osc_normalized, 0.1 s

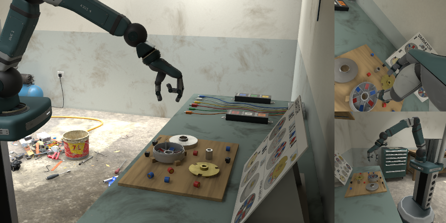R 641 5 1046, -1 0 -100, 100 -2 -1, 30, tips 15 13 125, 15 72 126, 6 44 74. Base. Camera 773 -1189 1382, -11 95 -31, 99 12 0

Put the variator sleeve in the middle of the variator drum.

[0.061, -0.010, -0.066, -0.002, -0.006, -0.007, 0.54, 0.000, 0.000, 0.000, 0.000, 0.000, 0.000, 0.000, 0.000, 0.000, 0.000, 0.000, 0.000]
